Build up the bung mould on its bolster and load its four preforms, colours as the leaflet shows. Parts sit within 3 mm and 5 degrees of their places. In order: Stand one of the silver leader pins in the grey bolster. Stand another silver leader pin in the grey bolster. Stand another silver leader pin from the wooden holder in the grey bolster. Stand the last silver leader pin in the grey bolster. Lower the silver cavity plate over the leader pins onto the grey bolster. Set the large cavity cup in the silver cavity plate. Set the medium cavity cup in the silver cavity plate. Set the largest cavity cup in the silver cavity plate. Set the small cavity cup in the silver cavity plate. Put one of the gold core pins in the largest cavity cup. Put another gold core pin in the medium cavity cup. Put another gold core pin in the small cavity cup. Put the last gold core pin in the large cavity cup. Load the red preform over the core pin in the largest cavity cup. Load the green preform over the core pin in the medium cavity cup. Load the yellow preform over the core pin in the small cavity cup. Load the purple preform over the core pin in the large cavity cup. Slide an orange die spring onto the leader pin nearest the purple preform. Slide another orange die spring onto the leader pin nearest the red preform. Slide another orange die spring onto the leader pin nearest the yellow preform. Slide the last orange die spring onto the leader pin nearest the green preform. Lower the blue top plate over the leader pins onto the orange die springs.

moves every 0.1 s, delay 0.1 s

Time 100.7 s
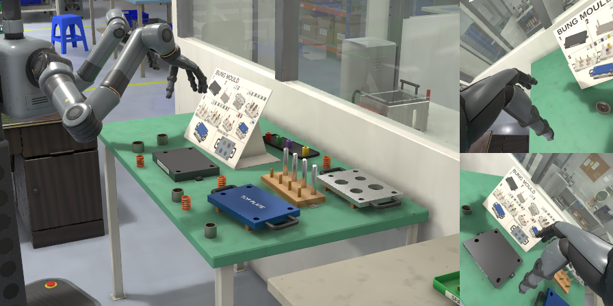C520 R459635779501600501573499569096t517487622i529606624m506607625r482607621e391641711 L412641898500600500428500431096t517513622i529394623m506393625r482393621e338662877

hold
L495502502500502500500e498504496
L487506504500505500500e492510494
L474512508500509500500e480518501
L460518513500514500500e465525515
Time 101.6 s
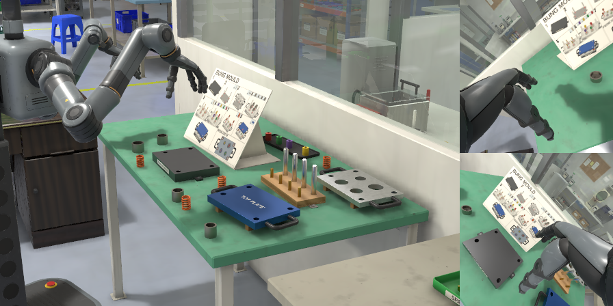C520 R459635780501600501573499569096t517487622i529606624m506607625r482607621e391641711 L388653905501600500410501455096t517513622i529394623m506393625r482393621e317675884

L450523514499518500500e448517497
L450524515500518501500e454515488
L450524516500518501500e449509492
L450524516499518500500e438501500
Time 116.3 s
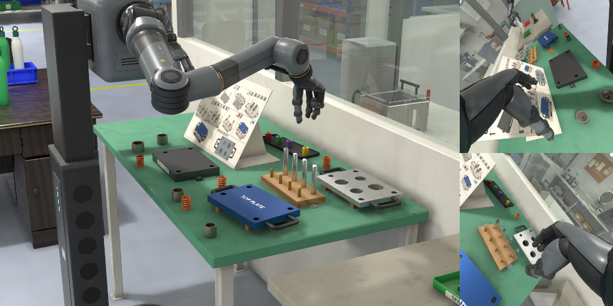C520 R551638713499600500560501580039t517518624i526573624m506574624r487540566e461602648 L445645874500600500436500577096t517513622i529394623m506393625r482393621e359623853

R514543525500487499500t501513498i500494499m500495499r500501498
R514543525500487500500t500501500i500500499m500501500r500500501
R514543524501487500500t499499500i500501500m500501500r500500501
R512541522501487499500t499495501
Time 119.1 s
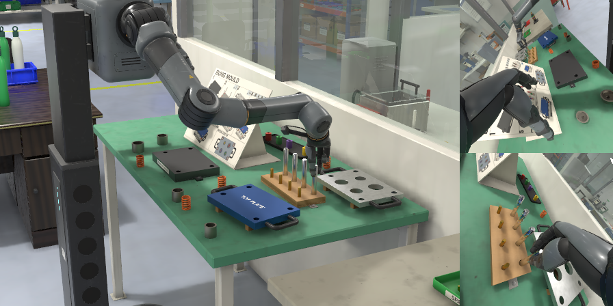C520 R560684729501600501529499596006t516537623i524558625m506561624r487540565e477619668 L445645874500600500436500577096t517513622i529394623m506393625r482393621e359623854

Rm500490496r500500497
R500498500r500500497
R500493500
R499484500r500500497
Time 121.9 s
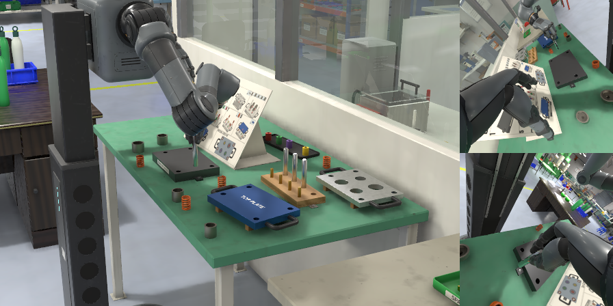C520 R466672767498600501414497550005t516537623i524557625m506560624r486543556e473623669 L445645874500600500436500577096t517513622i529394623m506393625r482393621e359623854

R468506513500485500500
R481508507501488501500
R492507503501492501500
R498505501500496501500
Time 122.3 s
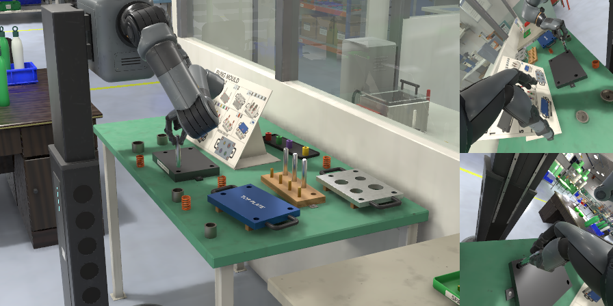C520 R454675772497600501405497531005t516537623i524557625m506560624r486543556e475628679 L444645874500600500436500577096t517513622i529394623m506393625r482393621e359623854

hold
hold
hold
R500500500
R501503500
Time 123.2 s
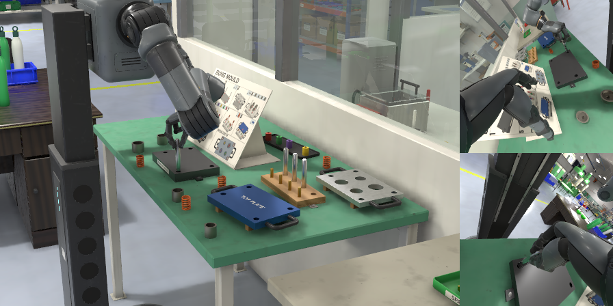C520 R454678773497600501404496529005t516537623i524557625m506560624r486543556e476629681 L445645874500600500436500577096t517513622i529394623m506393625r482393621e359623854

R500505500
R500505500
R500505500
R500505500
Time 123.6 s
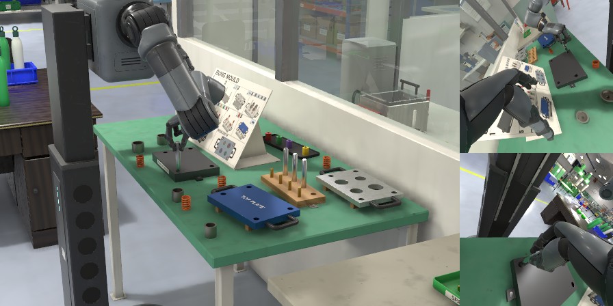C520 R454680773497600501404496529005t516537623i524557625m506560624r486543556e476629681 L445645874500600500436500577096t517513622i529394623m506393625r482393621e359623854

R500505500
R500505500
R500505500
R500505500
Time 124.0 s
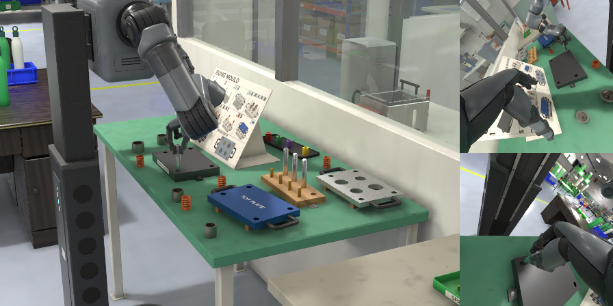C520 R454683773497600501404497529005t516537623i524557625m506560624r486543556e475630681 L445645874500600500436500577096t517513622i529394623m506393625r482393621e359623854

R499505500
R499505500
R500503500
hold
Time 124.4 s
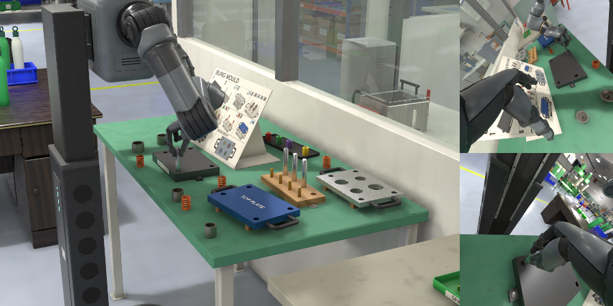C520 R454685773497600501404496529005t516537623i524557625m506560624r486543556e475630681 L445645874500600500436500577096t517513622i529394623m506393625r482393621e359623854

hold
Rt502513496i499493497m500493497
R500500499t500499500i500499500m500499500
Ri500501500m500501500
Rt500499500i500502500m500502500
Rt500499500i500502500m500502500
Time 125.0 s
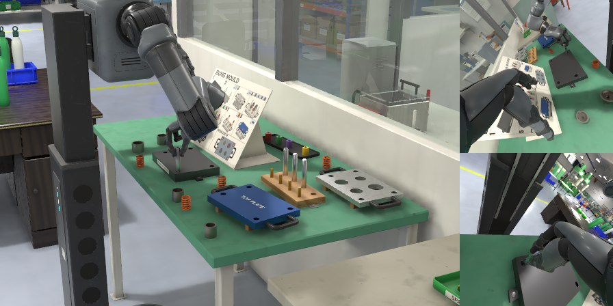C520 R454684773497600501404496529009t516534624i524558625m506561625r486543556e475630681 L445645874500600500436500577096t517513622i529394623m506393625r482393621e359623853

Rt500498500i500503500m500503500
Rt501491500i501510500m500509500r500498504
Rt501489500i501511500m500511500r500497506
Rt500492500m500507500r500497507
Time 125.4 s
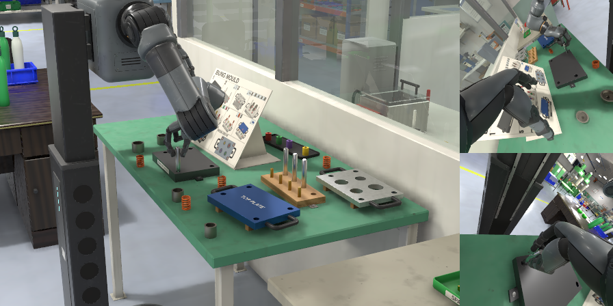C520 R454685773497600501404496529021t517529624i525565625m506568625r487542558e475630681 L445645874500600500436500577096t517513622i529394623m506393625r482393621e359623854

Ri500503500m500501500r500499506
Rm500497500r500500504
hold
Rr500500501
Rr500500501
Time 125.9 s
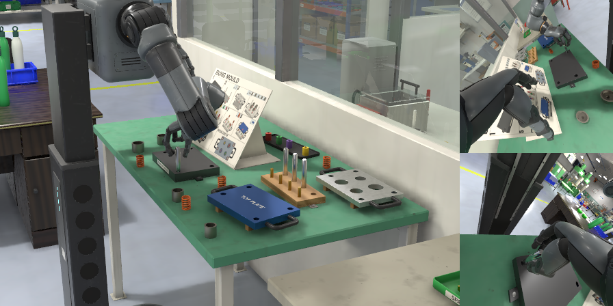C520 R454685773497600501404496529030t516523624i526570625m506570625r487540566e475630681 L445645874500600500436500577096t517513622i529394623m506393625r482393621e359623854

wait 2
R500493500t500498500i500501500m500502500 L500499508
R501484500t500497500i500503500m500504500 L500499519
R507472500m500503500e505497499 L499498534e503483520
R515466500500502500500 L499496547e506478526
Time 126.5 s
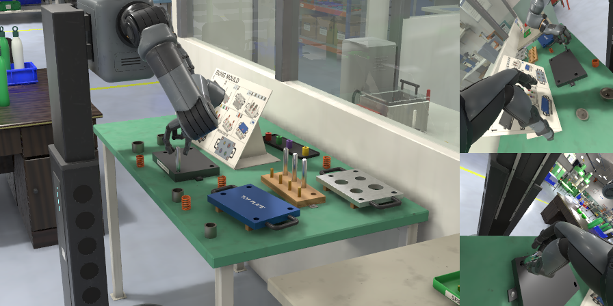C520 R454681773497600501404496529033t516522624i526571625m506572625r487540566e475629681 L444645878500600500436500577096t517513622i529394623m506393625r482393621e360622855

R531476500499505500500 L499496553
R547490499499508500500 L499496553e515480525
R556498498500510500500 L500498550e513475525
R557500497500510500500 L500499545e515480520
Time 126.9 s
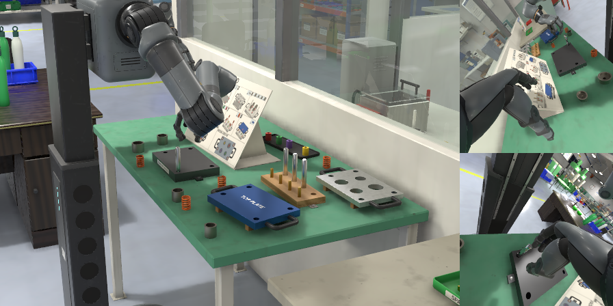C520 R467671773497600501407497535036t516521624i526573625m506573625r487540567e479626680 L444643899500600499436501577096t517513622i529394623m506393625r482393621e364614866

R557499498499509499500 L499503529
R556499499499509499500 L499507512
R556499499500509499500 L499506502501500500500
R556499498500509499500 L500502499
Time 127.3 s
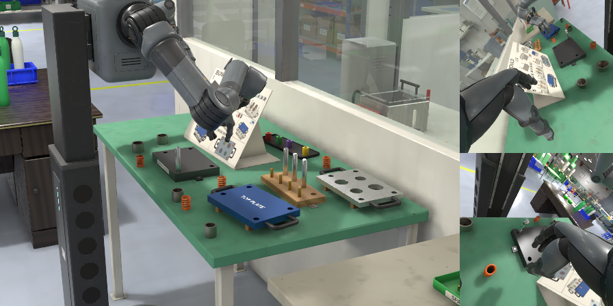C520 R491671772497600501413497548036t516521624i526573625m506573625r487540567e485622680 L444645912500600499436500577096t517513622i529394623m506393625r482393621e370608872

R556499498499509499500
R556499498499509499500
R556499499500510499500
R555499499500510499500
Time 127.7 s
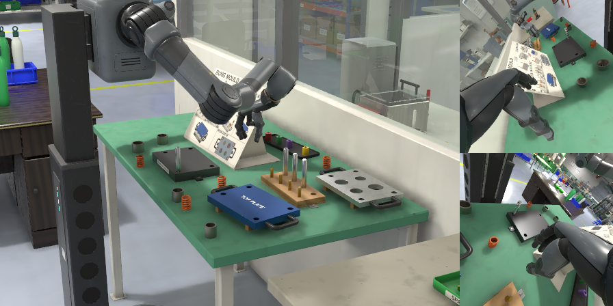C520 R516670771498600500420498560036t516521624i526573625m506573625r487540567e491619685 L444645912500600500436500577096t517513622i529394623m506393625r482393621e369609872

R553500499499509499500
R548502499499508498500
R530506499500506498500
R512508499500504499500
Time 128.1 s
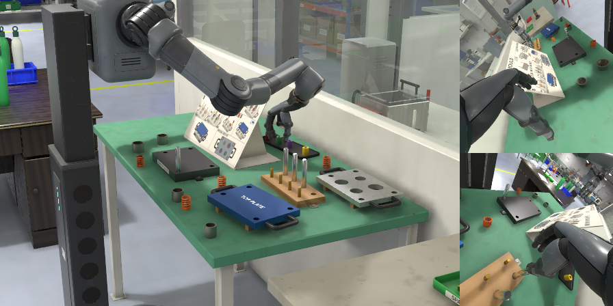C520 R538671771499600500429499570036t516521624i526573625m506573625r487540567e498616694 L444645912500600500436500577096t517513622i529394623m506393625r482393621e369609872

R501506499
hold
hold
hold
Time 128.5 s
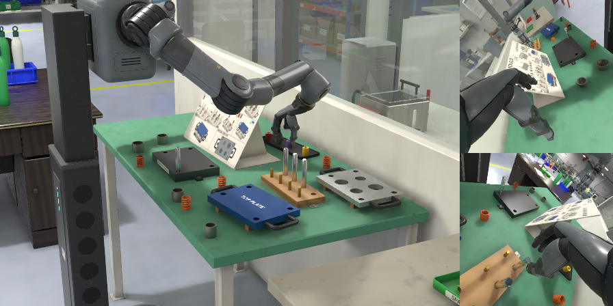C520 R541673771499600500431500573036t516521624i526573625m506573625r487540567e498616695 L444645912500600500436500577096t517513622i529394623m506393625r482393621e369609872

R501503499t501505500i500496500m500497500
R501507497t501507500i499493500m500495500
R500512497501500499500t500507500m500495500
R499517497t500506500i499493500m500495500
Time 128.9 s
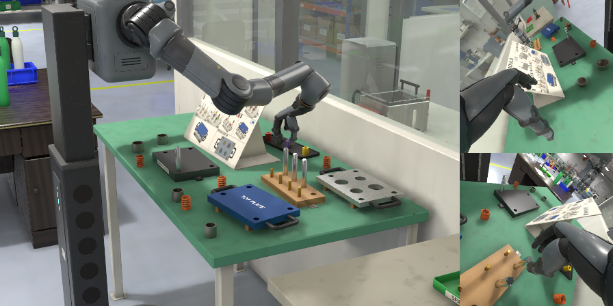C520 R542674770500600500431500573030t517524624i526570625m506571625r487540567e498616695 L444645912500600500436500577096t517513622i529394623m506393625r482393621e369609872

R499519498t500505500i499493500m500495500
R500519500t500505500i499493500m500495500
R500514501t500505500i499493500m500495500
R500508500t500505500i499493500m500495500
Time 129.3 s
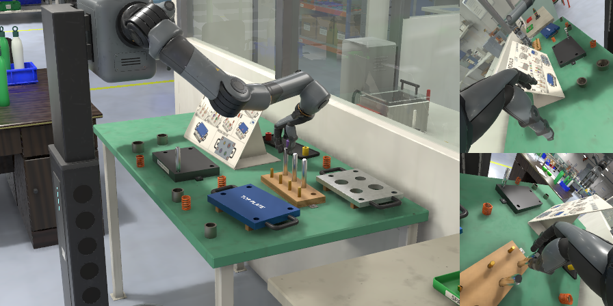C520 R542682769500600501431500573015t517531624i525561625m506564625r487540567e496619696 L444645912500600500436500577096t517513622i529394623m506393625r482393621e369609872

Rt500506500i499492499m500495500
Rt500502499i500497499m500499500
Rt501512496i500494498m500496498r500500499
R500501500t502521492i499491496m500491496r500500497
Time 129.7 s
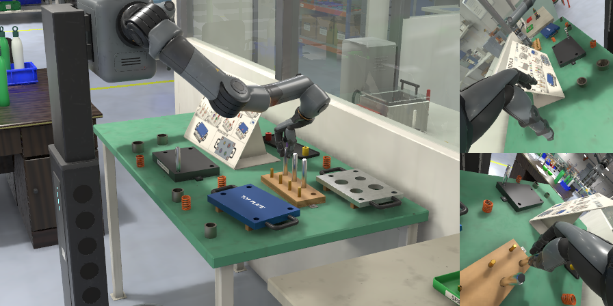C520 R542684769501600501431500573008t517534625i524555625m506561625r487540567e496619697 L444645912500600500436500577096t517513622i529394623m506393625r482393621e369609872

Rt503527488i499487494m500488493
Rt503525489m500487493r500500497
Ri499490496m500485493r500500497
Rt503522491i500495498m500482492r500500497
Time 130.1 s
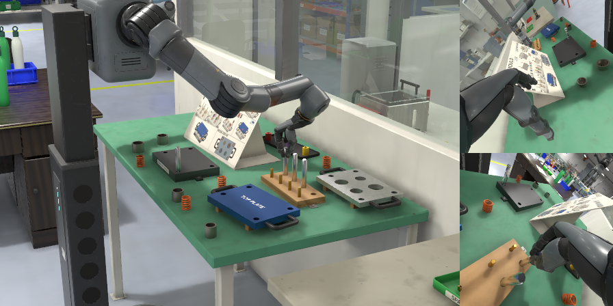C520 R542684770501600501431500573000t517539622i524549622m506563625r487540563e496619697 L444645912500600500436500577096t517513622i529394623m506393625r482393621e369609872

R500498500t503521492i499492497m500483493r500500497
R500492500
R500484500t504521491r500501497
R500471500
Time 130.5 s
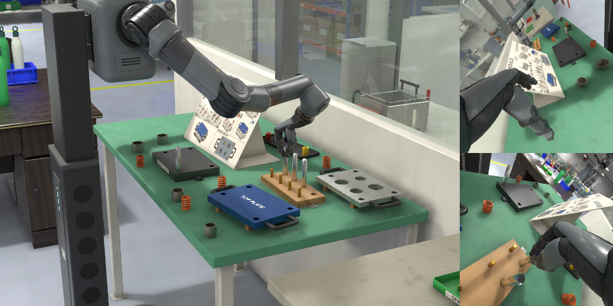C520 R542683770501600501431500573000t516538623i524548623m506563625r487540560e496619697 L444645912500600500436500577096t517513622i529394623m506393625r482393621e369609872

R499460500
R493454505r500501499
R486457511
R475470520500498500500
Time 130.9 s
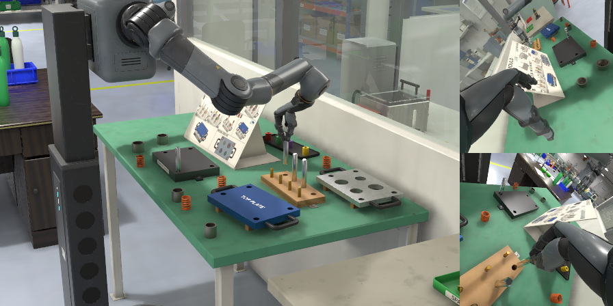C520 R541668770501600501431500573000t516538623i524548623m506563625r487541557e497616692 L444645912500600500436500577096t517513622i529394623m506393625r482393621e370609872

R465484527500496500500
R458497532500496501500
R457504533500496501500
R456509533500496501500
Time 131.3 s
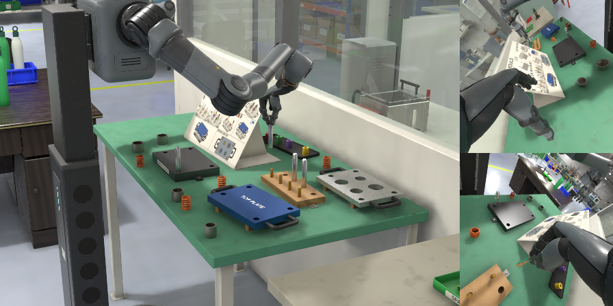C520 R527660781501600501428500570000t516538623i524548623m506563625r487542557e497617694 L444645912500600500436500577096t517513622i529394623m506393625r482393621e370609872

R456509533501496500500
R456509532501496500500
R457508532500496500500
R457508533500496500500
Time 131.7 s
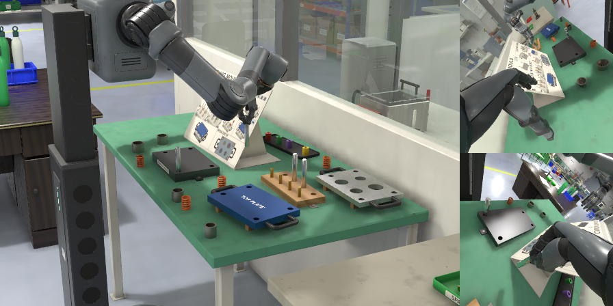C520 R508664795500600501424500565000t516538623i524548623m506563625r487542557e494622700 L444645912500600500436500577096t517513622i529394623m506393625r482393621e369609872

R457508533501497500500m500483491r500501499
R457508533501497501500
R457508533501496501500
R456508533500496500500
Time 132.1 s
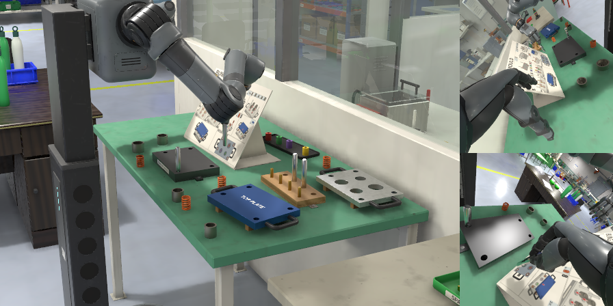C520 R489668810500600501421499561000t516538623i524548623m506562625r486543556e491626711 L444645912500600500436500577096t517513622i529394623m506393625r482393621e369609872

R456508532500496500500
R457508532501497500500
R460508531501497500500
R467510525501497500500
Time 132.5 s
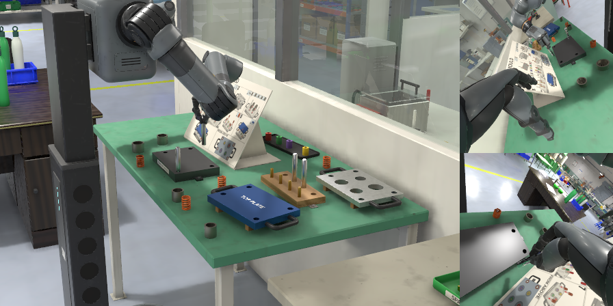C520 R470672824499600501418499557000t516538623i524548623m506562625r486543556e487629724 L444645912500600500436500577096t517513622i529394623m506393625r482393621e369609872

R477511517501497500500
R488509508
R497505502t505521491m500483491
R500502499
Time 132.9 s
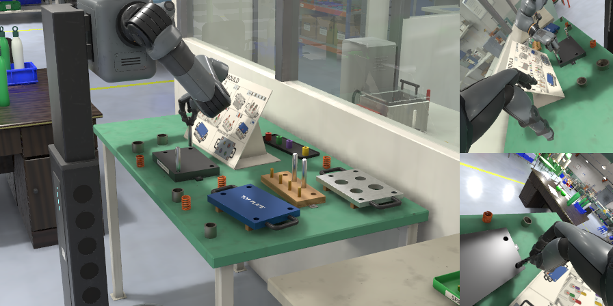C520 R460676832500600501415499553000t516538623i524548623m506562625r486543556e483630733 L444645912500600500436500577096t517513622i529394623m506393625r482393621e369609872

hold
hold
hold
hold
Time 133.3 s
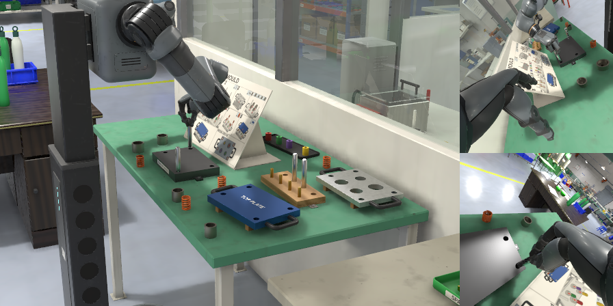C520 R460677832499600501416499553000t517538623i524548623m506562625r486543556e483630733 L444645912500600500436500577096t517513622i529394623m506393625r482393621e369609872

R501500497502500500500
R501500494504500500500
R501501494505500500500
R500502496504500500500
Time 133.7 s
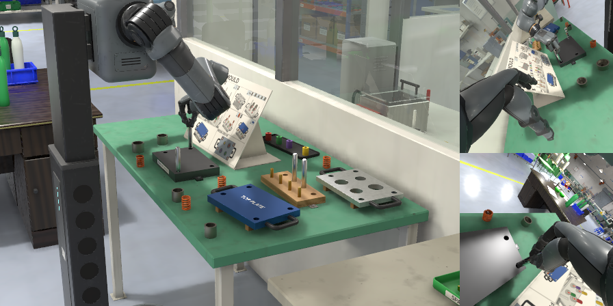C520 R460677831499600505415497553000t517538623i524548623m506562625r486543556e483631730 L444645912500600500436500577096t517513622i529394623m506393625r482393621e369609872

R500504498
R500504500
R500505500
R500505500
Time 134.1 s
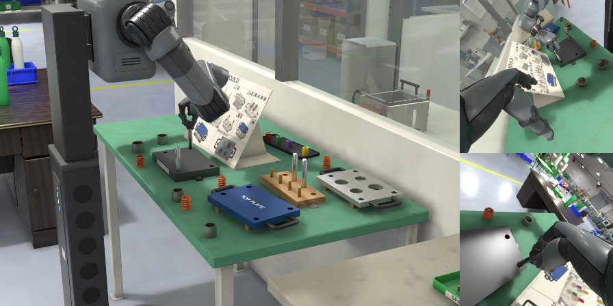C520 R460679830499600508415496553000t517538623i524548623m506562625r486543556e482632728 L444645912500600500436500577096t517513622i529394623m506393625r482393621e369609872

R500505499
R500504499
R500504500
R500505500
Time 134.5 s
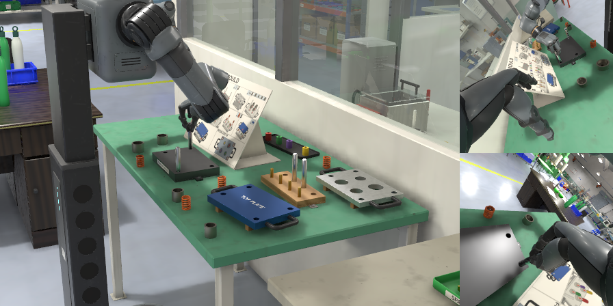C520 R460681830499600507415495553000t517538623i524547623m506562625r486543556e482632728 L444645912500600500436500577096t517513622i529394623m506393625r482393621e369609872

R500505500
R500505500
R500504500
R500504499
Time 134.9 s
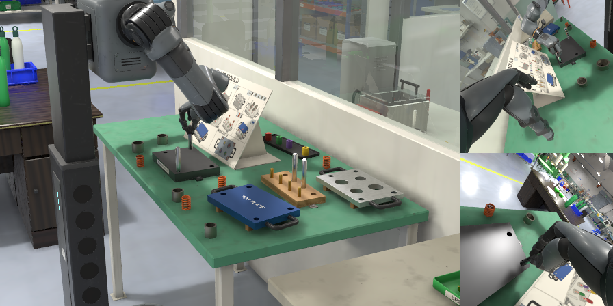C520 R460684830499600507415496553000t517538623i524547623m506562625r486543556e481632728 L444645912500600500436500577096t517513622i529394623m506393625r482393621e369609872

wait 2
R500500500
hold
Rt504516494i500495497m500486493
Rt501505498i500498499m500495498
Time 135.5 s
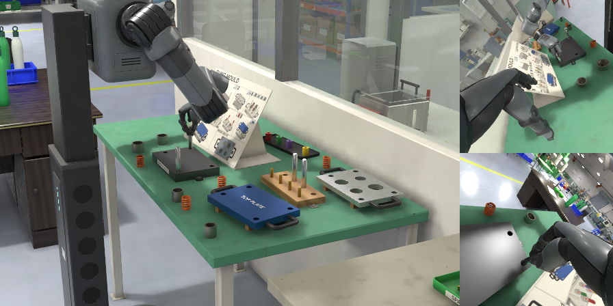C520 R460685830499600508415495553000t517538623i524547623m506562625r486543556e481632728 L444645912500600500436500577096t517513622i529394623m506393625r482393621e369609872

R500499500t500499500i500501500m500501500
R500498500t500499500i500502500m500501500
Rt500499500i500503501m500501500
Rt501498500i500503501m500501500
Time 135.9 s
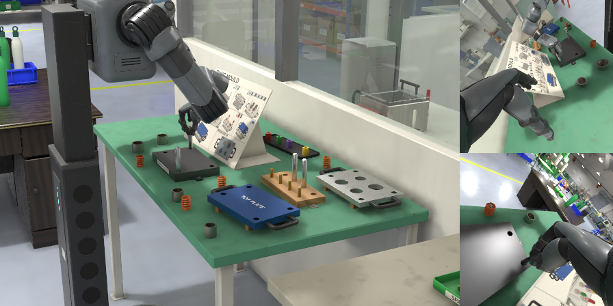C520 R460684830499600507415496553004t516536623i524548622m506564625r486543556e481632728 L444645912500600500436500577096t517513622i529394623m506393625r482393621e369609872

Rt501494500i501509501m500505499r500499502
Rt500489500i502517501m500510499r500499505
Ri502517501m500508499r500497506
Rm500503500r500498506
